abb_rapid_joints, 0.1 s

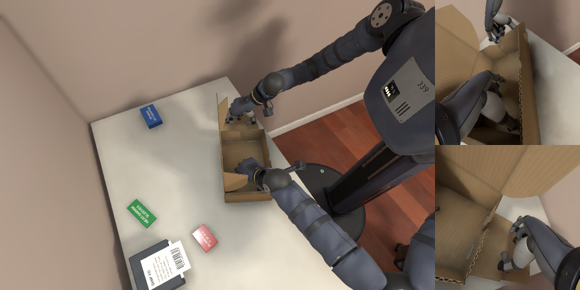R joints 17 25 -31 117 10 -91 47, 491 -162 20, -4 6 -100, 99 -16 -5, 30, tips 16 16 107, 16 78 108, 6 43 74, -10 40 66, -22 39 59. L joints 66 41 -91 104 69 -41 -3, 485 62 13, 2 1 -100, -40 92 0, 72, tips 15 13 122, 15 -105 124, 6 -43 74, -10 -40 66, -21 -39 60. Torso joints 732. Base. Camera 622 381 776, -4 -52 -85, -100 9 0
T_ROB_R: MoveAbsJ [17.4,25.2,-30.8,117.1,9.6,-91.2,46.5], vmax, fine, tool0;
T_ROB_R: g_MoveTo 29.7;
T_ROB_R: Set_thumb [16.1,16.1,106.8];
T_ROB_R: Set_index [15.8,78.2,107.8];
T_ROB_R: Set_middle [6.1,43.5,74.4];
T_ROB_R: Set_ring [-9.6,40.3,66.5];
T_ROB_R: Set_little [-21.5,39.0,59.4];
T_ROB_L: MoveAbsJ [66.2,41.2,-90.9,103.6,68.7,-41.4,-2.5], vmax, fine, tool0;
T_ROB_L: g_MoveTo 72.5;
T_ROB_L: Set_thumb [14.9,13.1,121.9];
T_ROB_L: Set_index [15.2,-105.5,123.6];
T_ROB_L: Set_middle [6.2,-43.2,74.4];
T_ROB_L: Set_ring [-9.7,-40.2,66.2];
T_ROB_L: Set_little [-21.5,-39.2,59.7];
Set_torso [731.6];
Set_base [0.0,0.0,0.0];

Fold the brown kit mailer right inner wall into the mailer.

T_ROB_R: MoveAbsJ [17.6,27.6,-27.5,116.7,11.3,-95.9,49.0], vmax, fine, tool0;
T_ROB_R: Set_thumb [16.1,15.8,106.7];
T_ROB_R: Set_index [15.7,77.9,107.7];
T_ROB_R: Set_middle [6.0,43.7,73.9];
T_ROB_R: Set_ring [-9.6,40.3,66.6];
T_ROB_R: Set_little [-21.4,39.1,59.3];
T_ROB_L: MoveAbsJ [65.6,40.5,-91.7,102.1,68.8,-41.8,-3.3], vmax, fine, tool0;
T_ROB_L: g_MoveTo 57.8;
T_ROB_L: Set_thumb [14.6,8.1,122.9];
T_ROB_L: Set_index [18.2,-91.7,127.5];
T_ROB_L: Set_ring [-9.8,-40.2,66.3];
T_ROB_L: Set_little [-21.3,-39.2,59.8];
Set_torso [730.8];
Set_base [-0.1,0.0,0.0];
